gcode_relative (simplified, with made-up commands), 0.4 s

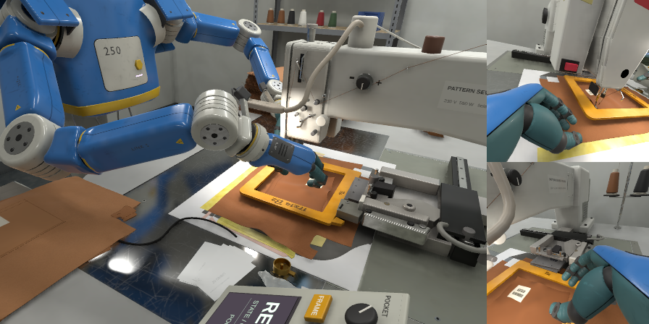R 700 -110 951, -5 67 -74, 100 8 0, 40, tips 15 19 124, 21 74 125, 4 74 125. L 560 157 883, 4 -82 -57, -100 -4 -1, 15, tips 15 -32 125, 21 -61 126, 4 -62 126. Base. Camera 868 -649 1245, -43 79 -44, 87 49 3

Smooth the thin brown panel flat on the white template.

T1 G91 G1 X-2.2 Y-5.7 Z1.6 A0.0 B0.0 C0.0 S41.8
T1 M100 (thumb) 0.0 -1.5 0.0
T1 M100 (index) 0.0 1.9 0.0
T1 M100 (middle) 0.0 2.1 0.0
T2 G91 G1 X0.1 Y0.0 Z5.1 A0.0 B0.0 C0.0 S14.4
T2 M100 (index) 0.0 -1.0 0.0
T2 M100 (middle) 0.1 0.4 -1.1
